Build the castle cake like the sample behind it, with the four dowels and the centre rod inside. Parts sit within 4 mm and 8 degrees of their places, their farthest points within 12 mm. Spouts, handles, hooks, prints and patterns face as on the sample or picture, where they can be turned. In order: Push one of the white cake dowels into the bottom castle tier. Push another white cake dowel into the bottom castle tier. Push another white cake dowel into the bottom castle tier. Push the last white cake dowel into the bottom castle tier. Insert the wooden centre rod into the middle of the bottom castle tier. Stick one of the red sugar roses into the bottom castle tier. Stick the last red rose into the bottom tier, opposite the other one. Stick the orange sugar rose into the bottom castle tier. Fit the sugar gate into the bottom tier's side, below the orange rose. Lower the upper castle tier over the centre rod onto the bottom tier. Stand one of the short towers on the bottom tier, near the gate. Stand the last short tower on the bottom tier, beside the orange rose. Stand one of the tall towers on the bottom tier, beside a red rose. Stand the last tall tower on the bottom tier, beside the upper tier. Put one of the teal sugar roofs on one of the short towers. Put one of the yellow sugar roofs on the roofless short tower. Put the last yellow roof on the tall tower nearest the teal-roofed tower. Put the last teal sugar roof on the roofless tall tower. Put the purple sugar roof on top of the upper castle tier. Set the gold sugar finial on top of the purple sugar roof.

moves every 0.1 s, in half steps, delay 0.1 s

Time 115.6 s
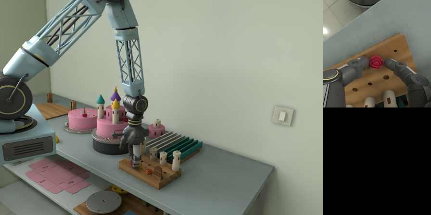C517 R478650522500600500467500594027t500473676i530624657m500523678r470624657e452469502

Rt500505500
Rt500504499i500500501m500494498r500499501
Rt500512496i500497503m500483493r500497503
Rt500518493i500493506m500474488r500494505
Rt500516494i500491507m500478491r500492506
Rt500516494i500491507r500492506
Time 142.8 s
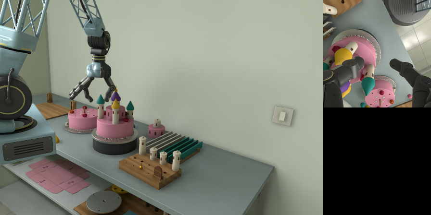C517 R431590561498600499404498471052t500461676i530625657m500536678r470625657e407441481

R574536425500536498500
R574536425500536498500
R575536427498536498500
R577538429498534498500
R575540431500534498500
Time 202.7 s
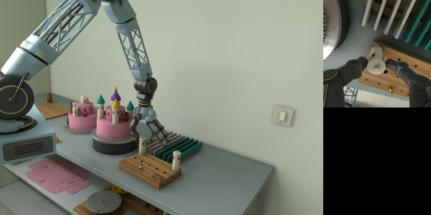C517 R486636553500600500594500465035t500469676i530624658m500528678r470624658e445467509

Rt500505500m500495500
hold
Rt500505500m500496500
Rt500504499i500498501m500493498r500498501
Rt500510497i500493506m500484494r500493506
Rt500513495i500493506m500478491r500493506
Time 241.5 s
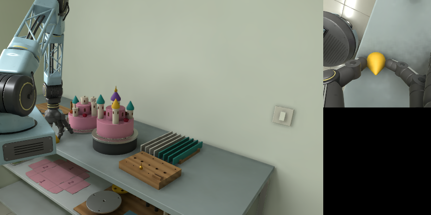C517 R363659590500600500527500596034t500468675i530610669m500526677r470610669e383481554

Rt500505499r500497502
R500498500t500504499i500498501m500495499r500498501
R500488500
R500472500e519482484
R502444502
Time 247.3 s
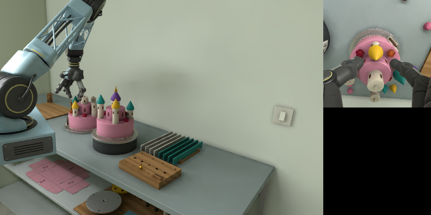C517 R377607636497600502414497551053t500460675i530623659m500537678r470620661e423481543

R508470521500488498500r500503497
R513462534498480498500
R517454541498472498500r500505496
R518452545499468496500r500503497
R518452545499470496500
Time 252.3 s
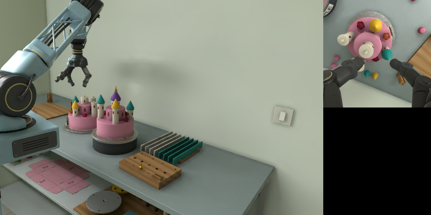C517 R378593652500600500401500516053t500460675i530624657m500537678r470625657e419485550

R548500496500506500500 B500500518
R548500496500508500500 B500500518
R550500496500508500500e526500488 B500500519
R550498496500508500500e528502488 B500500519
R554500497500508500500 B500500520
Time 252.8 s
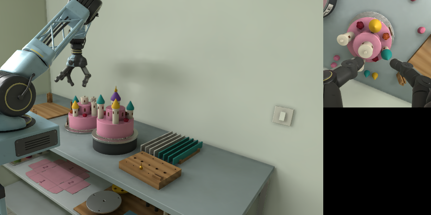C517 R377593652500600500401500516053t500460675i530624657m500537678r470625657e418484551

R554500497500508500500 B500500520
R554498495500508500500 B500500520
R556498494500506500500 B500500520
R558500496500508500500 B500500521
R558500496500508500500 B500500521
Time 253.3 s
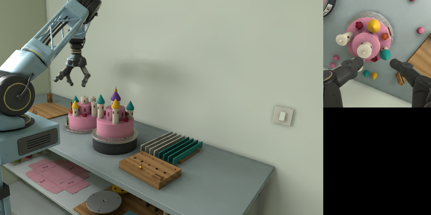C517 R377593652500600500401500515053t500460675i530624657m500537678r470625657e417484551

R558500496500508500500 B500500522
R560500496500508500500 B500500522
R560500496500508498500 B500500522
R560500496500510498500 B500500522
R562500495500510500500 B500500523
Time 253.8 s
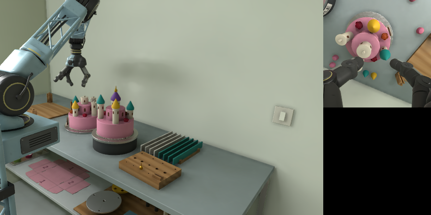C517 R376593652500600500401500515053t500460675i530624657m500537678r470625657e415482551

R564500495500508500500e534500485 B500500523
R565500497500508500500 B500500523
R565500497500510500500 B500500523
R565498497500510500500 B500500524
R566498494500508500500 B500500524
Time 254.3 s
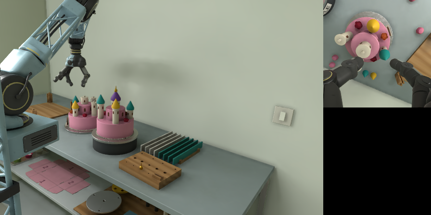C517 R375593652500600500401500515053t500460675i530624657m500537678r470625657e414482551

R569500496500510500500 B500500524
R569500496500510500500 B500500524
R567498496500510498500 B500500525
R566498494500510498500 B500500525
R569500496500510500500e534500485 B500500525
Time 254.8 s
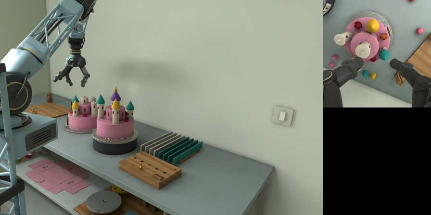C517 R375593652500600500401500515053t500460675i530624657m500537678r470625657e411480551

R573500495500510500500e536502484 B500500525
R573500495500510500500 B500500525
R569500496500510500500 B500500525
R571500495500510500500 B500500525
R573500495500510500500 B500500526
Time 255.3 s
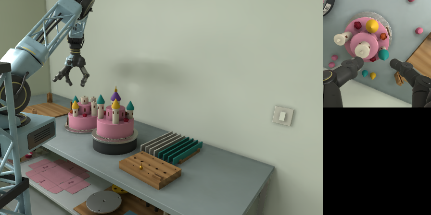C517 R375593652500600500401500515053t500460675i530624657m500537678r470625657e411480550

R573500495500510500500 B500500526
R571500495500510500500 B500500526
R573500495500510498500 B500500525
R573500495500510498500 B500500526
R573500495500510500500e534500485 B500500526
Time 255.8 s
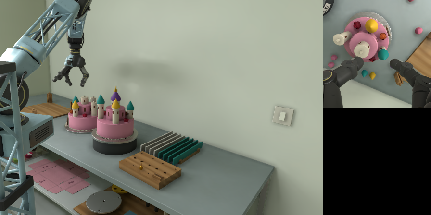C517 R375593652500600500401500515053t500460675i530624657m500537678r470625657e408479550

R573500495500510500500e536502484 B500500526
R576500494500510500500 B500500526
R574500495500510500500 B500500526
R573498495500510500500 B500500526
R573500495500510498500 B500500526
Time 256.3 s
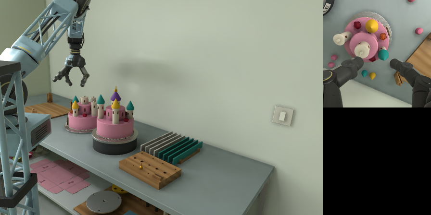C517 R375593652500600500401499514053t500460675i530624657m500537678r470625657e407479550

R573500495500510498500 B500500526
R571500495500510500500 B500500525
R575498497500512500500 B500500525
R575500497500512500500e534500487 B500500526
R571500495500510500500e534502487 B500500526
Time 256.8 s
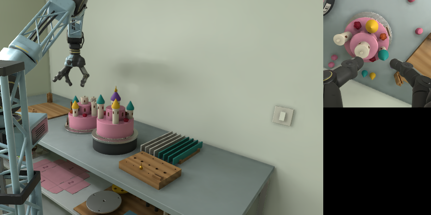C517 R375593652500600500401500515053t500460675i530624657m500537678r470625657e404478549

R571500495500510500500 B500500526
R573500495500510500500 B500500525
R573498495500510500500 B500500525
R573500495500510498500 B500500525
R571500495500510498500 B500500525
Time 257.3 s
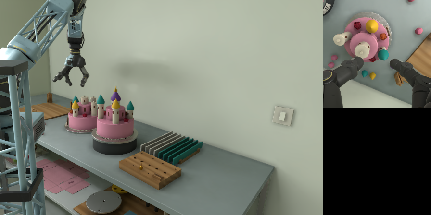C517 R375593652500600500401500515053t500460675i530624657m500537678r470625657e402477549

R571500495500510500500 B500500525
R573500495500510500500 B500500525
R571500495500510500500 B500500525
R567500496500510500500e532502489 B500500525
R569500496500510500500 B500500524
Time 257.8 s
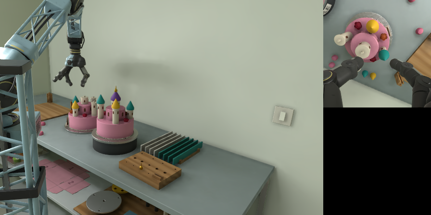C517 R375593652500600500401500515053t500460675i530624657m500537678r470625657e401477549

R573500495500510500500 B500500524
R571500495500510500500 B500500524
R567498496500510498500 B500500524
R567500496500510498500 B500500523
R567500496500510500500 B500500523
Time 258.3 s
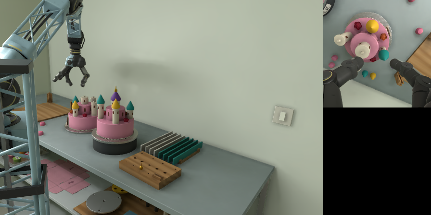C517 R375593652500600500401500515053t500460675i530624657m500537678r470625657e399477548

R567500496500508500500 B500500523
R565498497500508500500 B500500523
R564500495500510500500 B500500522
R564500495500510500500e530502488 B500500522
R564500495500508500500 B500500521
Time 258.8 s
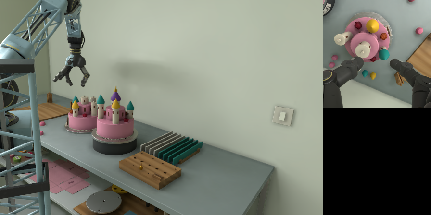C517 R375593652500600500401500515053t500460675i530624657m500537678r470625657e397477548

R563500497500508500500 B500500521
R560500496500508498500 B500500521
R558500496500508498500 B500500521
R556500496500508500500 B500500521
R558500496500510500500 B500500520
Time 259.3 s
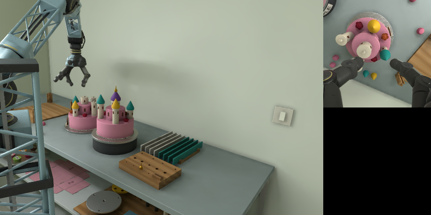C517 R376593652500600500401500515053t500460675i530624657m500537678r470625657e396477548

R560500496500510500500 B500500520
R558498496500508500500 B500500519
R556498496500506500500 B500500519
R554500497500508500500 B500500518
R553500497500508500500 B500500518
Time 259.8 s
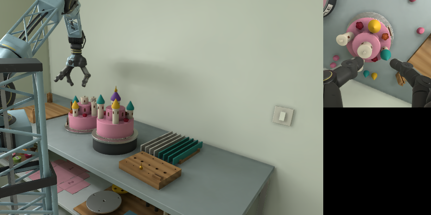C517 R377593652499600500401500515053t500460675i530624657m500537678r470625657e395477547

R552500495500508500500 B500500518
R550500496500506498500e525502491 B500500518
R548500496500506498500 B500500517
R549500498500508500500 B500500516
R551500498500508500500 B500500516
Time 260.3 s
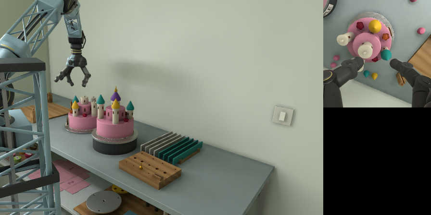C517 R377593652500600500401500515053t500460675i530624657m500537678r470625657e394477547

R548498496500506500500 B500500516
R544500495500506500500 B500500516
R542500495500506500500 B500500515
R542500497500506500500 B500500514
R544500497500506500500 B500500513
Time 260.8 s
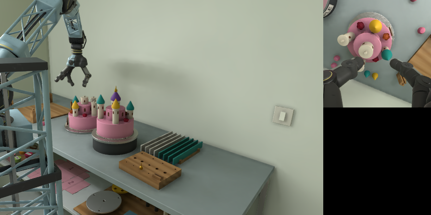C517 R378593652500600500401500516053t500460675i530624657m500537678r470625657e393477547

R544500497500506500500 B500500513
R538500498500506500500 B500500513
R534500497500506500500 B500500513
R534500497 B500500512
R536498497500504498500 B500500511
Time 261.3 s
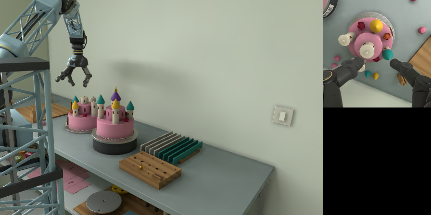C517 R379593652499600500401499517053t500460675i530624657m500537678r470625657e393478546

R534498497500506498500 B500500511
R530500498500506500500 B500500511
R530500498 B500500510
R532500497500504500500 B500500509
R530500498500504500500 B500500508
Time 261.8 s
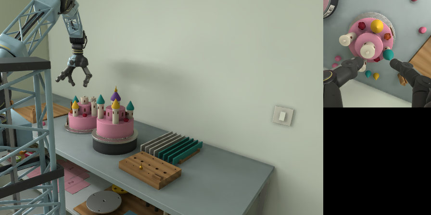C517 R379593652500600500401500516053t500460675i530624657m500537678r470625657e392478546

R526500499500504500500 B500500508
R524498497500504500500 B500500508
R522498497 B500500508
R520500498500502500500 B500500507
R520500498500504500500 B500500506
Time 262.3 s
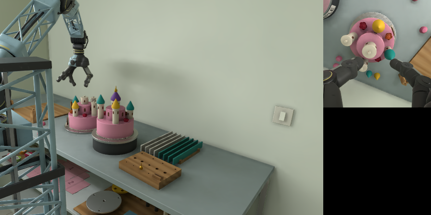C517 R380593652500600500401500517053t500460675i530624657m500537678r470625657e392478546

R520500498 B500500505
R518500498500502500500 B500500505
R516500499500502500500 B500500505
R514500499 B500500504
R514500499500502500500 B500500503
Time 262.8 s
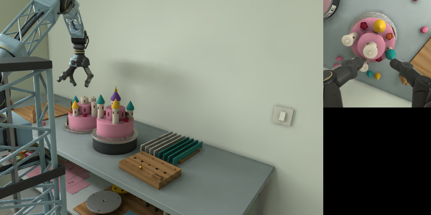C517 R381593652499600500402500517053t500460675i530624657m500537678r470625657e392478546

R512500498 B500500503
R508500498500502500500
R506498499 B500500501
R508498500 B500500501
R508500498
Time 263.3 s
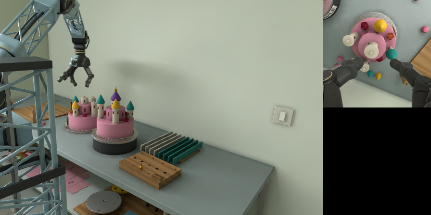C517 R382593652499600500402500518053t500460675i530624657m500537678r470625657e392478546

R504500497500502500500
R504500497 B501500500
R505500497 B503500500
R507500494 B504500500
R507500492e509498494 B505500500
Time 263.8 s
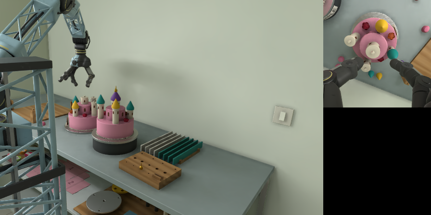C517 R383593652499600500402499519053t500460675i530624657m500537678r470625657e392477545

R508498490e511496492 B506500500
R512498491 B508500500
R512500489 B509500500
R514500487 B510500500
R515498485 B510500500
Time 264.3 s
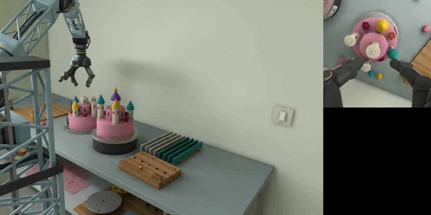C517 R383593652499600500402499519053t500460675i530624657m500537678r470625657e391476546

R517498484 B511500500
R519500484 B512500500
R521500481 B514500500
R521500481 B515500500
R521500481 B515500500
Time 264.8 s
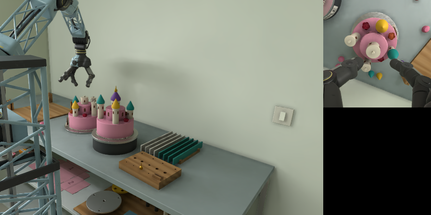C517 R383593651499600500402499519053t500460675i530624657m500537678r470625657e388473547

R522500479 B515500500
R524498477 B516500500
R524498477 B516500500
R524502477 B517500500
R526500478 B517500500
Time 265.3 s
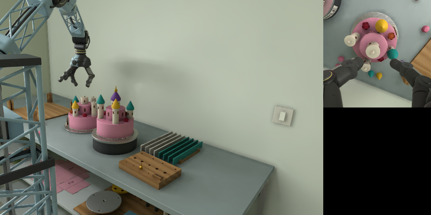C517 R383593651499600500402500519053t500460675i530624657m500537678r470625657e385471548

R524498479 B517500500
R524500477 B517500500
R526500476 B517500500
R526500476 B517500500
R526500476e514494481 B517500500
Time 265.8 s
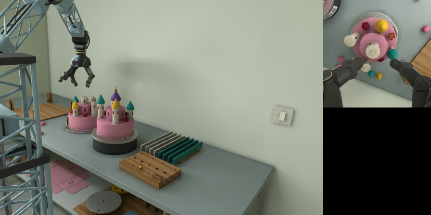C517 R383593651499600500402499519053t500460675i530624657m500537678r470625657e380469549

R524498479e514494481 B516500500
R524498479 B516500500
R524500479 B516500500
R523500481 B515500500
R521500481 B514500500
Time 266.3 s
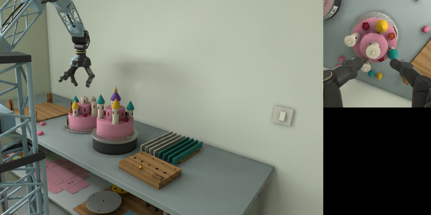C517 R383593652499600500402499519053t500460675i530624657m500537678r470625657e376466551

R520500479 B513500500
R519500482 B513500500
R517500484 B512500500
R516500487 B511500500
R514498487 B509500500
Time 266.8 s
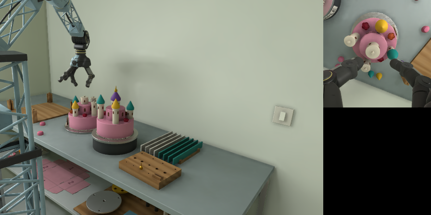C517 R383593651499600500402499519053t500460675i530624657m500537678r470625657e373465552

R514498489 B508500500
R512500489 B508500500
R511502492 B507500500
R507500492 B505500500
R505498493 B504500500
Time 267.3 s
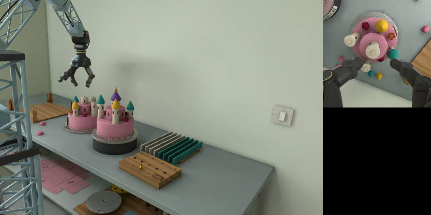C517 R383593652499600500402499519053t500460675i530624657m500537678r470625657e370464553

R503498495
R500500500 B501500500
hold
R498500500 B500500499
B500500498
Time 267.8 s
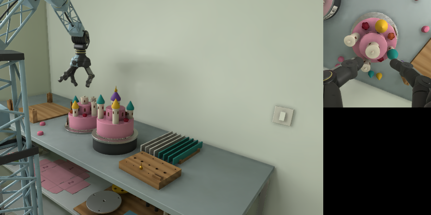C517 R383593652499600500402499519053t500460675i530624657m500537678r470625657e370464553

R496500501 B500500497
R496500501500498500500 B500500495
R494500501 B500500494
R492500502 B500500493
R487500505500498500500 B500500493
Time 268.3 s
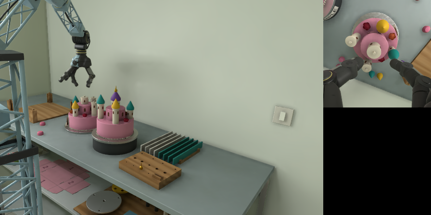C517 R384593651499600500402500519053t500460675i530624657m500537678r470625657e370464553

R485498505 B500500491
R483498506500496500500 B500500490
R481500506 B500500489
R477500507500496500500 B500500489
R475500507500496500500 B500500488
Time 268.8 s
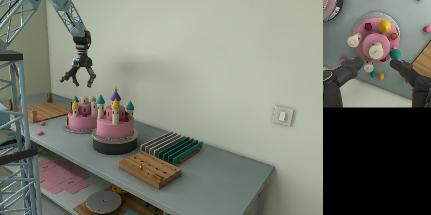C517 R386593651500600500402500520053t500460675i530624657m500537678r470625657e371464552

R473500508500496500500 B500500486
R471500508500496500500 B500500485
R470500510500494500500 B500500485
R466498511500494500500 B500500484
R464498512500494500500e495500505 B500500483
